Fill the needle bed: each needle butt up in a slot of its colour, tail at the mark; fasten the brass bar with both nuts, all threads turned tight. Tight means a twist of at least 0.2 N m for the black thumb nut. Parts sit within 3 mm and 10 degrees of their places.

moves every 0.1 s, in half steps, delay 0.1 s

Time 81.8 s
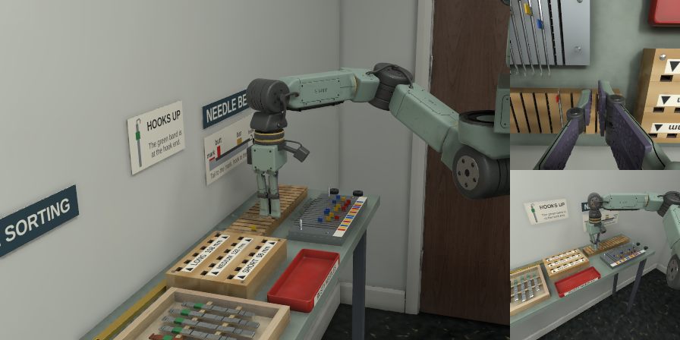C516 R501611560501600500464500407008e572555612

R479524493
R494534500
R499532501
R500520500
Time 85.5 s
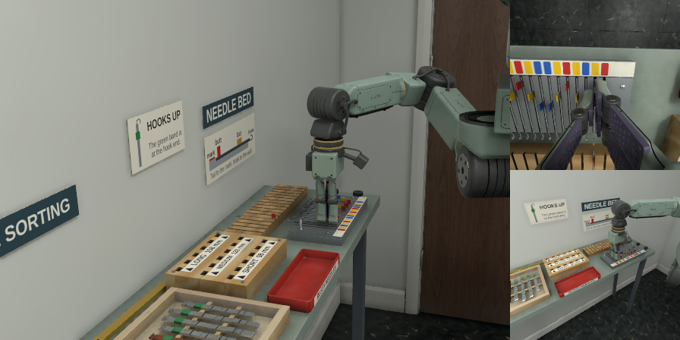C516 R536618566500600500465500406001e606559623

R500508500
R500504500
hold
hold
R500500500500500500510
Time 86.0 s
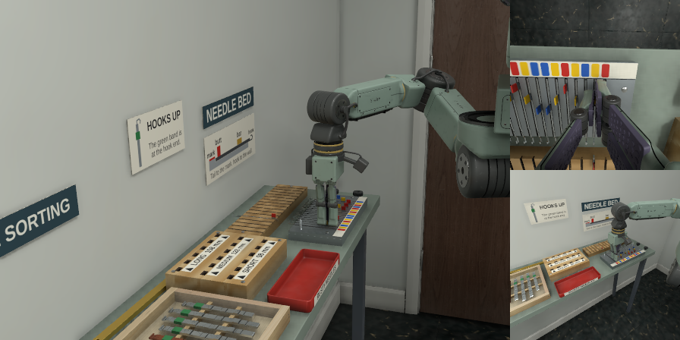C516 R536619566500600500465500406001e606560623

R500500500500500500503
R499490501
R496470501
R480464508
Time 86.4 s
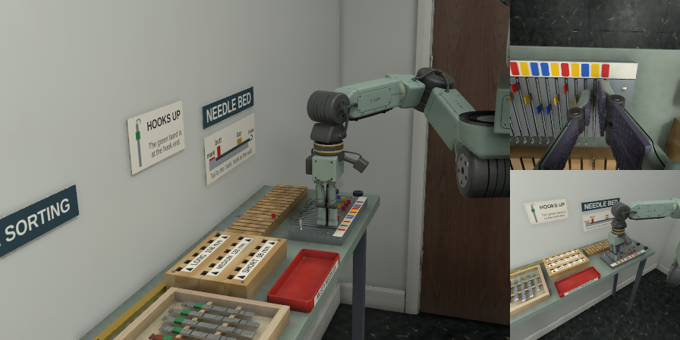C516 R536617566500600500465500406008e606559623

R455476517
R426490528
R411498534
R405500537e438500488
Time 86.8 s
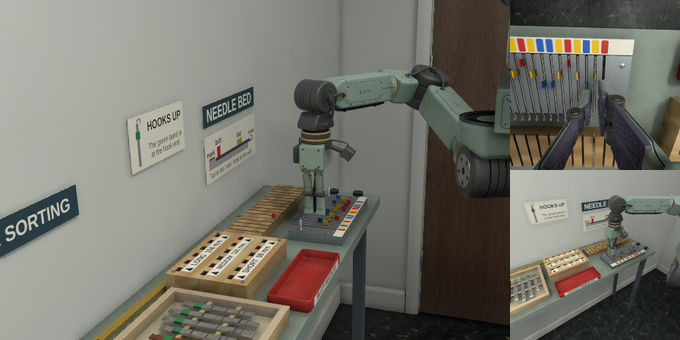C516 R525613570500600500465500406008e597558622

R412502533
R432506525
R463514514
R486522506
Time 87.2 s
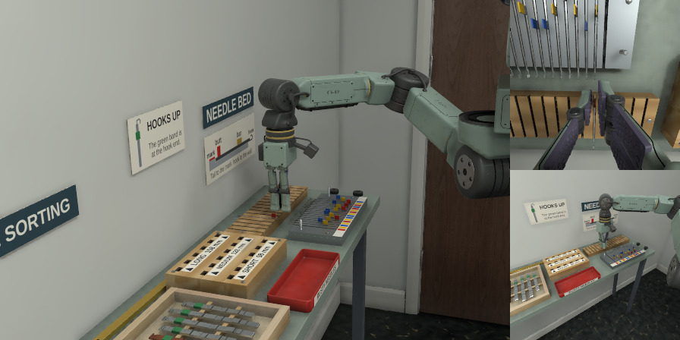C516 R509613576501600500465500406008e587559620

R496524501
R500520500
hold
hold
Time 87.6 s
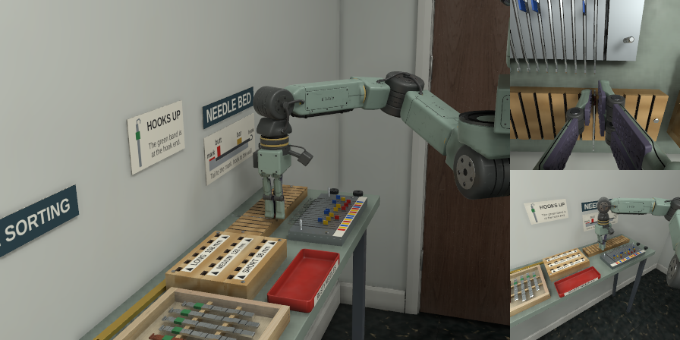C516 R508618577500600500465500406008e587561620

hold
R500500500500500500492
hold
hold
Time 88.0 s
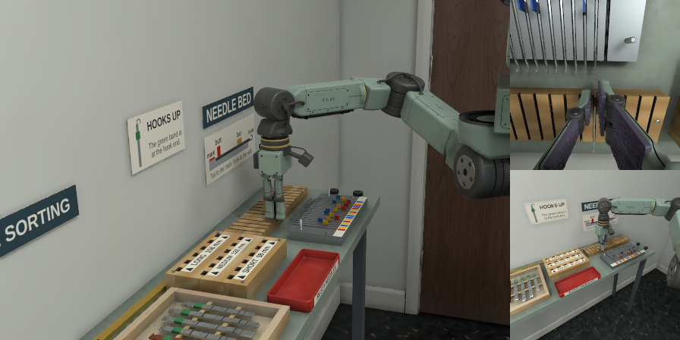C516 R508618577500600500465500406004e587561620

hold
hold
hold
R500490500
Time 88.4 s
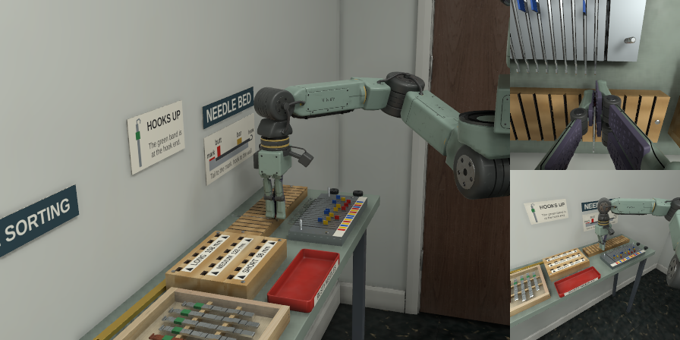C516 R508618577500600500465500406001e587561620

R501472499
R514464492
R536474482
R560488472
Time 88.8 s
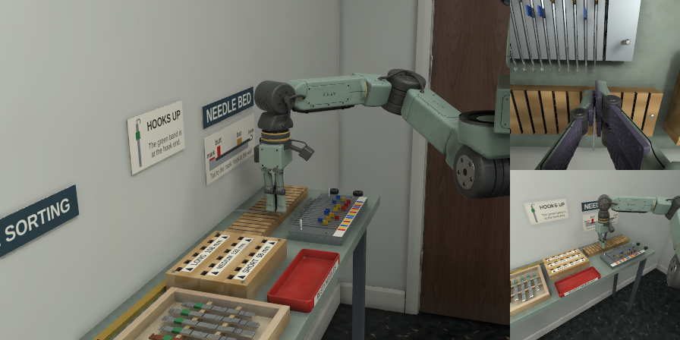C516 R510612575500600500465500406001e589558620

R578496463
R590498454
R594500453
R585504458e548490503
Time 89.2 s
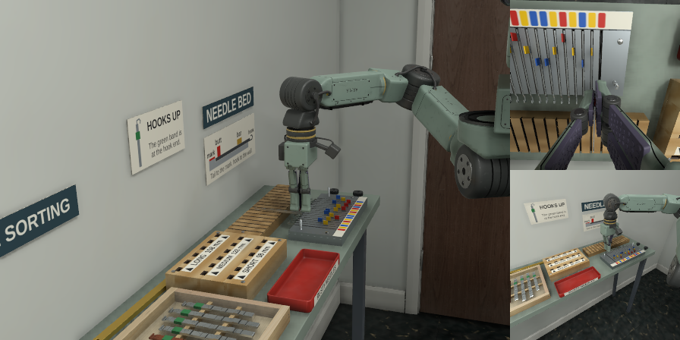C516 R526611567499600500465500406001e600557622

R565510470
R541516479
R518520490
R506516497
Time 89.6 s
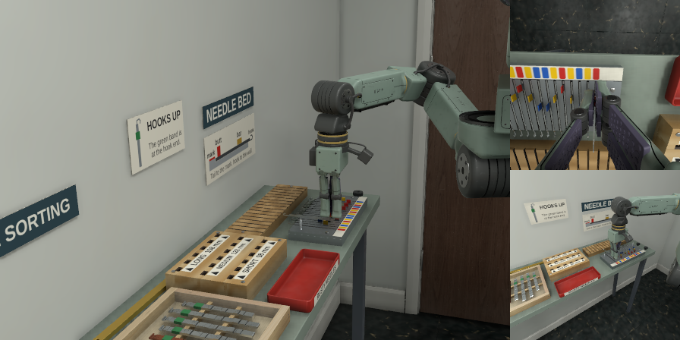C516 R538613562499600500465500406001e605556622

R500508500
hold
hold
hold
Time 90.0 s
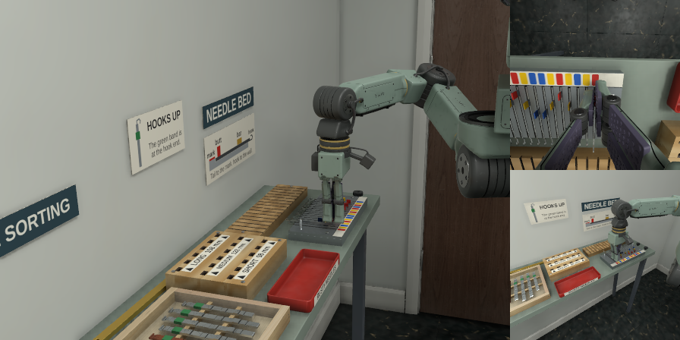C516 R539615561500600500465500406001e605557622

R500506500
R501512499
R501516499
R500514500
R500508500
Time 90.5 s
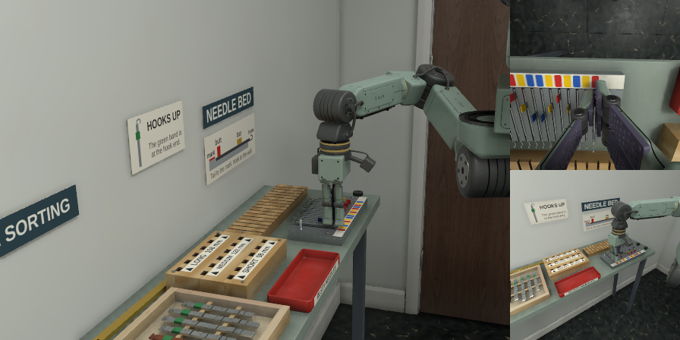C516 R539618561500600500465500406001e605558623

hold
hold
hold
R500500500500500500510
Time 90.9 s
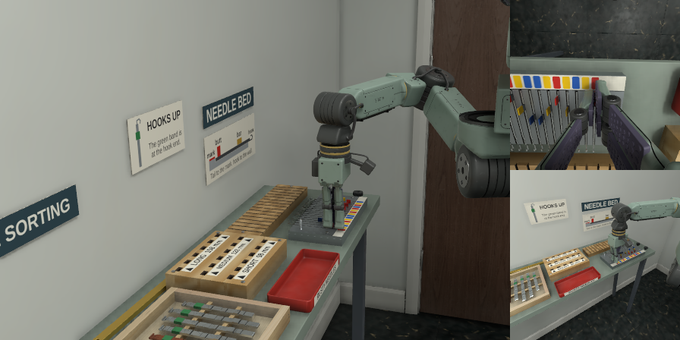C516 R539619561500600500465500406001e605558623

R500500500500500500503
R500490500
R500470500
R494458497500502500514
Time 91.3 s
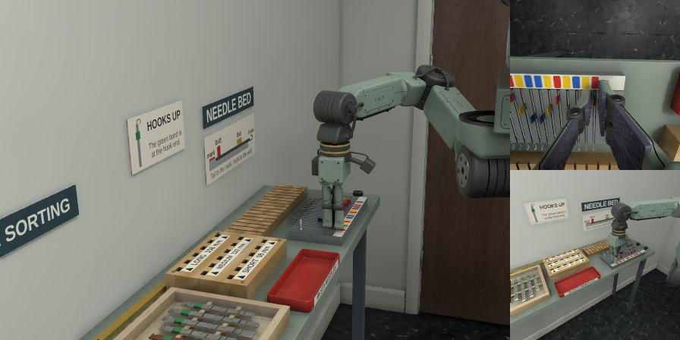C516 R539616561500600500465500406008e605557622

R486464489500506500500
R464478471500516500500
R435490451499532501500e410492482
R414498433499542504500e386494472
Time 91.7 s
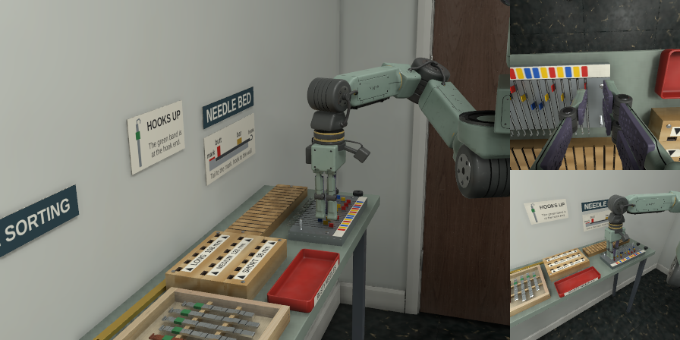C516 R532610556499600500454499411022e596553620

R402502423499548504500e370508462
R399500420499550504500e376504451
R398500421499552504500e382508442
R395500418499552504500e385512434
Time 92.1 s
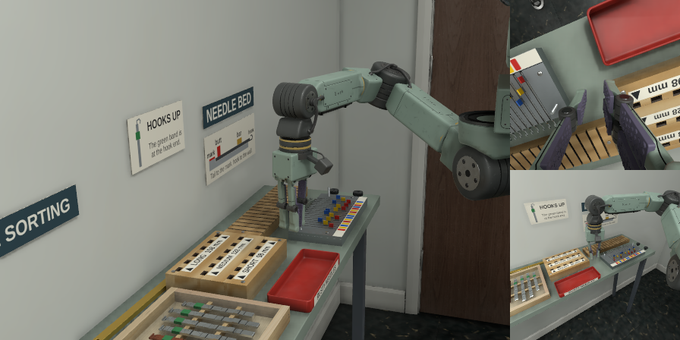C516 R511610539497600500426498433022e569554610

R393502417497552506500e395508427
R396500420499550507500
R396498420499552507500
R395500418499552507500
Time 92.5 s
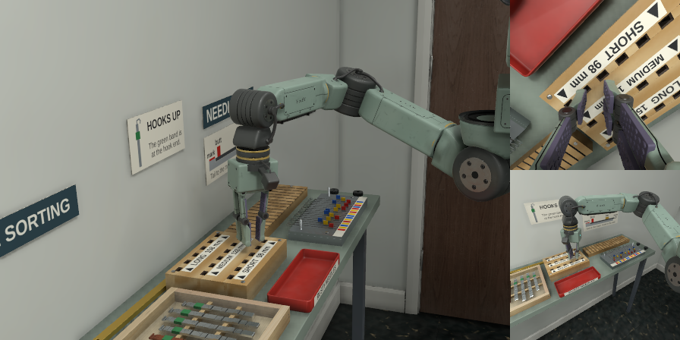C516 R489610522495600500407495465022e548554592

R396502420497550506500
R396500420497550506500
R396500420499552507500
R396500420500552506500
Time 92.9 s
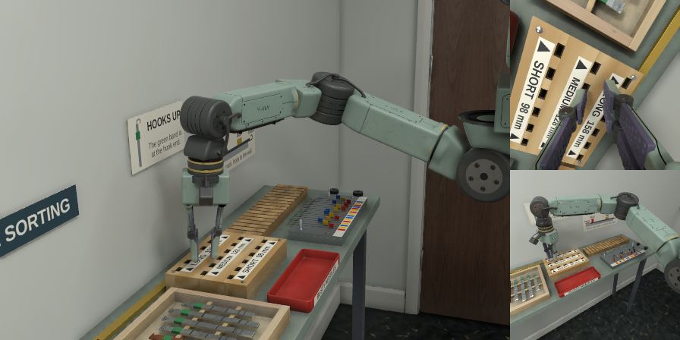C516 R467610505493600501400493500022e534555570

R395500418499552504500
R406510430497546506500
R424526443499538507500
R449536466500524506500
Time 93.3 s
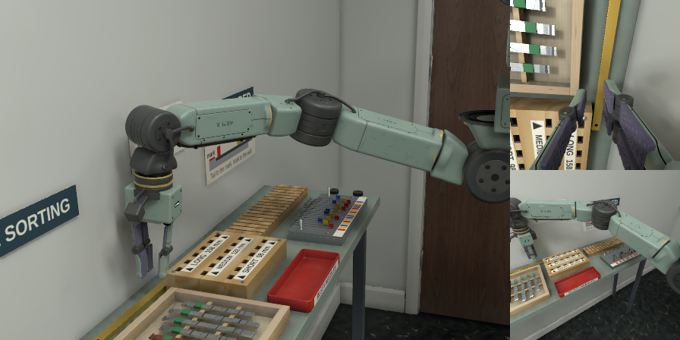C516 R448613490492600503406491533022e526561542

R473536484501512504500
R489526497
R499512501
hold
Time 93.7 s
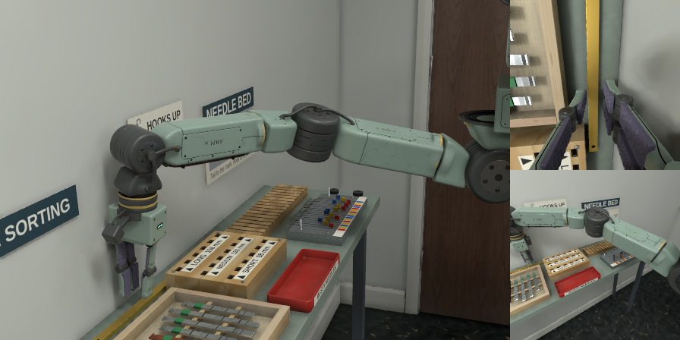C516 R445618488490599504408489538022e525564538

hold
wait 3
R499500501
hold
hold
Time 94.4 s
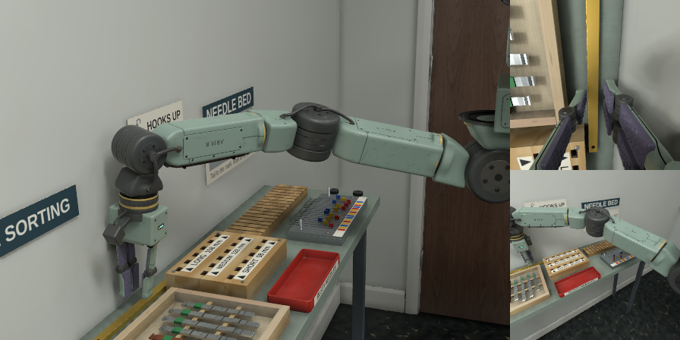C516 R445618488490599504408489538022e525564538

hold
R500504500
R500512500
R499522499
R499526496
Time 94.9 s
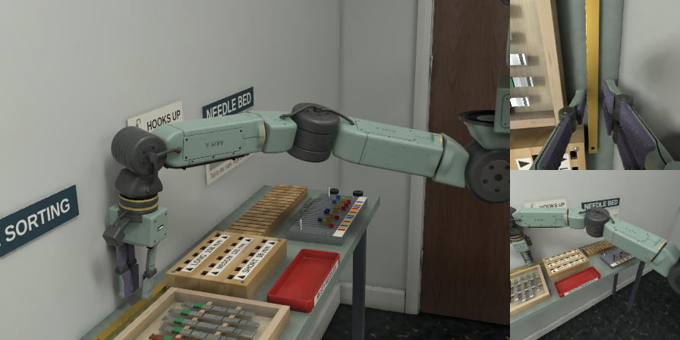C516 R445620488490599504408489538022e524565538

R499522496
R500516497
hold
hold
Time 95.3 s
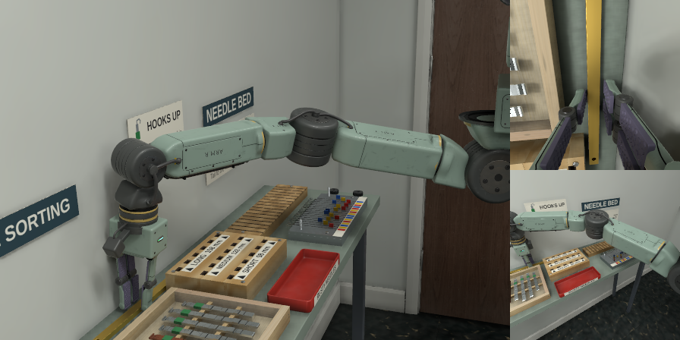C516 R445624488490599504408489538022e524567538

hold
R500500500500500500478
hold
hold
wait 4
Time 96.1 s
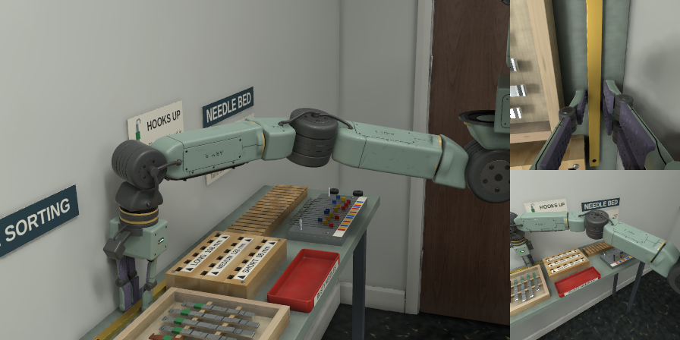C516 R445624488490599504408489538021e524567538

hold
hold
hold
hold
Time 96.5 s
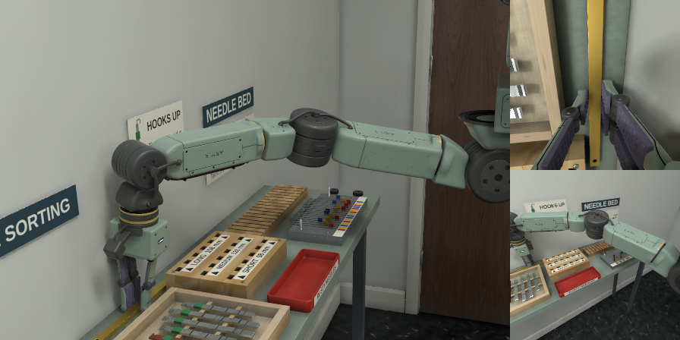C516 R445624488490599504408489538016e524567538

hold
R500480500
R501456501
R504426504
R510412510
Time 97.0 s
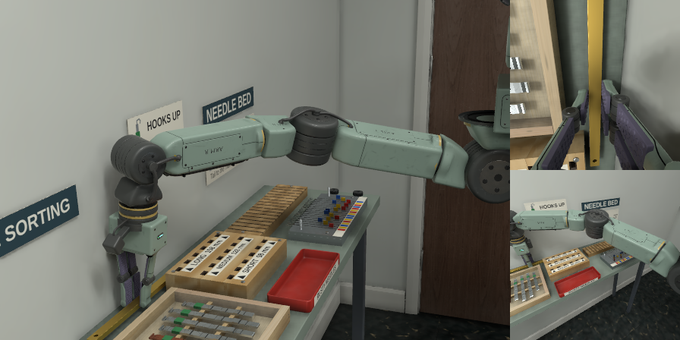C516 R445619488490599504408489538016e525563538

R524428530499500499500
R543460553
R559484574
R569494581499500496500
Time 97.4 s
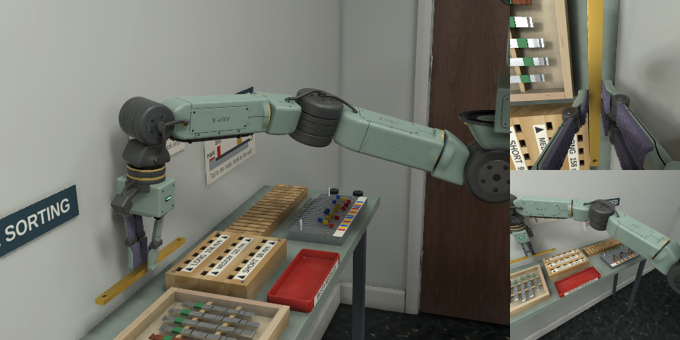C516 R451606496490599504408489538016e529555552

R574498584
R574500587499500496500e543494612
R574500587499500496500e546510609
R574500587
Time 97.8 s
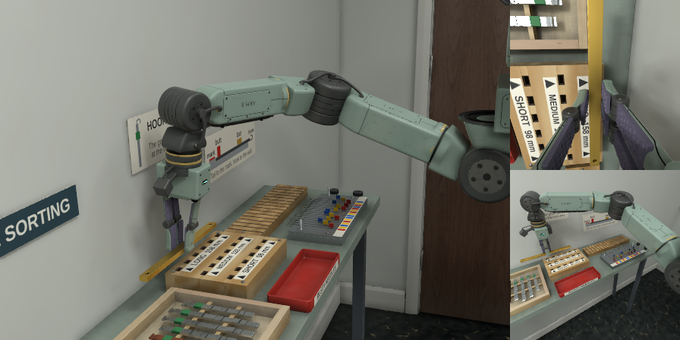C516 R466606513491600503408491538016e538553577

R574500587500500494500
R574498587
R576498588499500496500
R574498587499500496500
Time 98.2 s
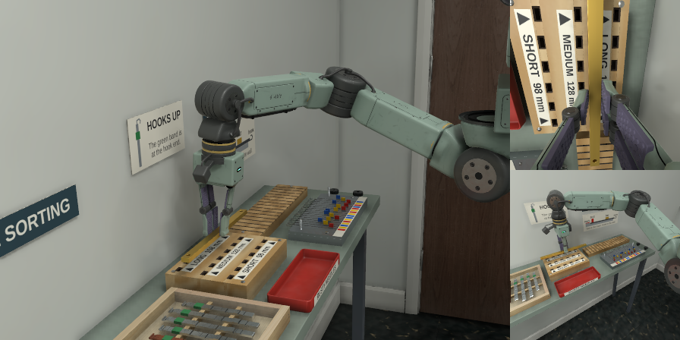C516 R481606531493600502408493537016e552553595

R573500586
R571500584499500496500
R574500587
R576498588499500496500
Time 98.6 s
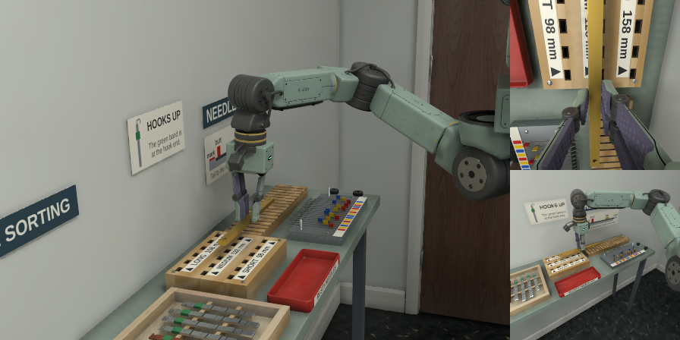C516 R497606549495600501407495537016e570553610

R573500586
R571500587499500496500
R573498586
R573498586499500496500
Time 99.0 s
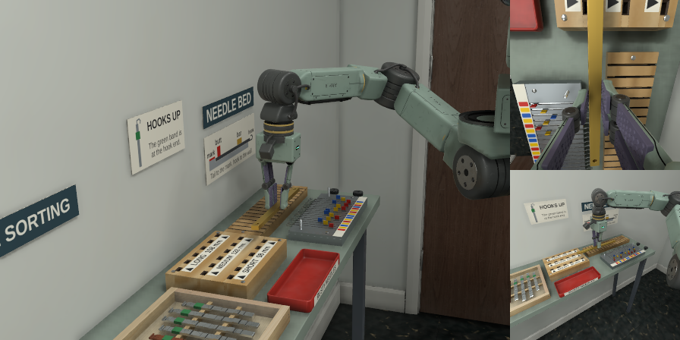C516 R510606565497600501407497537016e584555617

R571500584e602504521
R570502583500498497500e597504514
R562508571500500497500
R545516554500500497500
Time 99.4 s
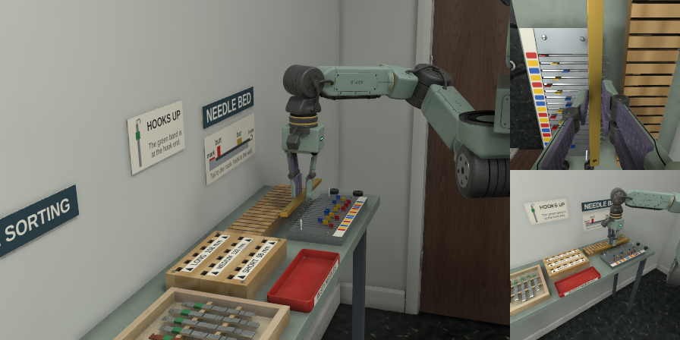C516 R527607584498600500407499537016e610559623

R525520531
R510518513
hold
R500502500
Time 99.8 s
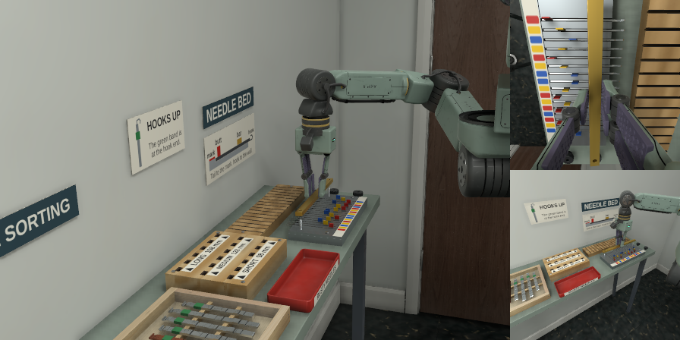C516 R531611590500600500407500537016e615561624

hold
hold
R501500499503500506500
R500500497504500510500
R500500497507500513500
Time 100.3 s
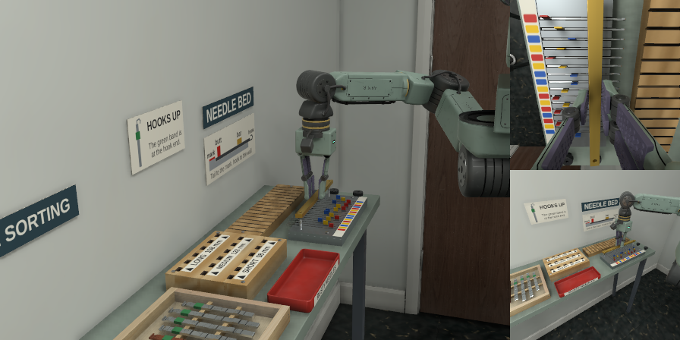C516 R532611590497600501407497537016e616562624

R500502497504500513500
R501504499503500509500
R500506500
R500510500
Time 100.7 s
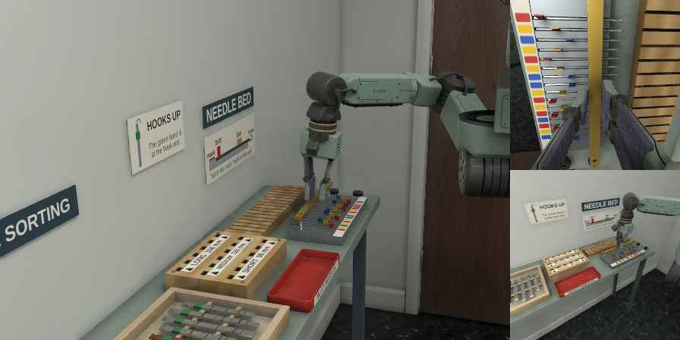C516 R532612589490599504408489537016e619563624

R500512500
R500516500
R500518500
R500518500
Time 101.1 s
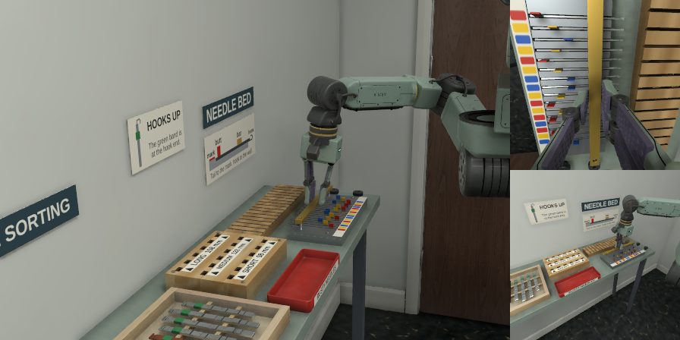C516 R532615589490599504408489537016e619565625

R500514500
R500508500
R499506501
hold
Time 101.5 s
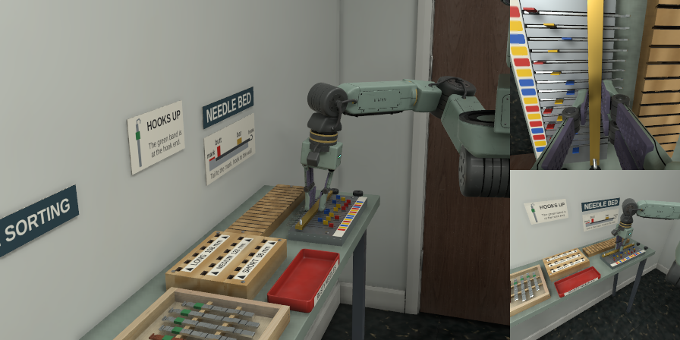C516 R532618589490599504408489537016e619566625

hold
hold
R499500501500500500510
R499500501500500500504
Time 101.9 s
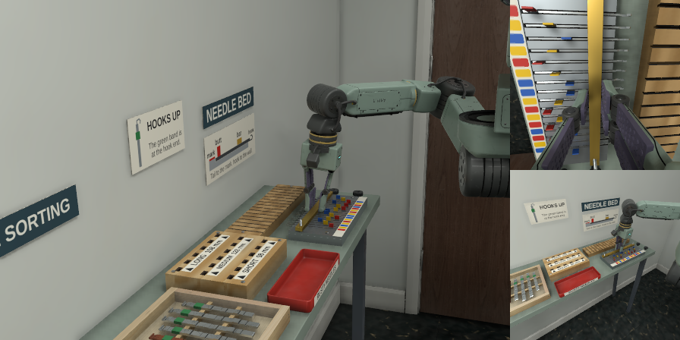C516 R532618589491599505407490536016e619565625

R500490500499500501520
R503470500
R507456513500488500500
R511450534501468499500
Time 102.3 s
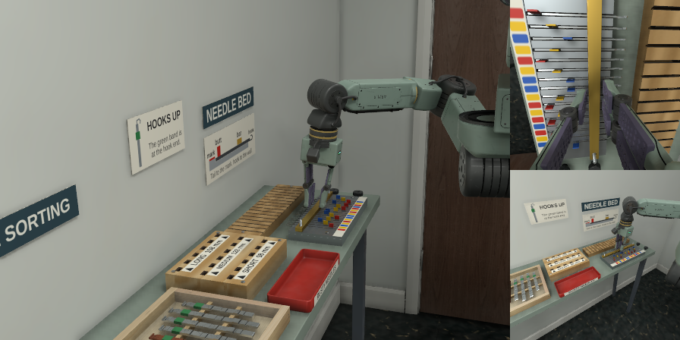C516 R532613590490599504406489534020e620564624

R521460561501444496500
R532480587501420493500
R539496605503404492500
R540502609504400490500
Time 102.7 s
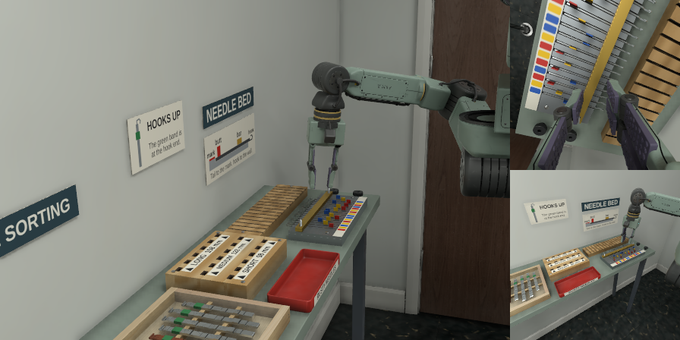C516 R538608607492600500402493483036e628570625

R540504609504398490500e534508495
R539506605503402492500e538462485
R533516588504418493500e534442481
R523532564504440496500e520470489
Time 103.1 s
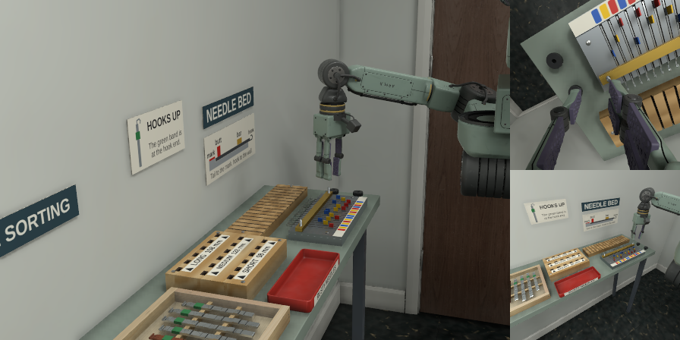C516 R546609628499600499435498424036e635566622

R512540535503464497500e510504499
R504536516e504512501
R500524503e501510501
hold
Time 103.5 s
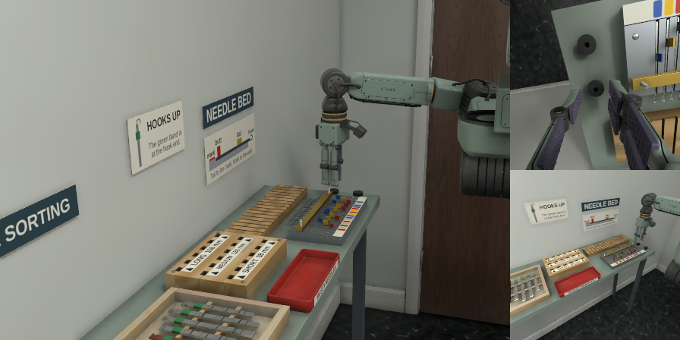C516 R548617633500600500447500415036e637568622

hold
R500500500
hold
R500504500
R500508500
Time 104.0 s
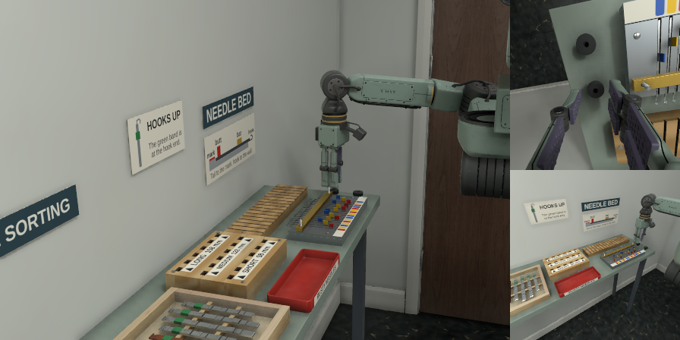C516 R547617633500600500447500415036e637568622

R500516500
R500524500
R500526500
R500520500
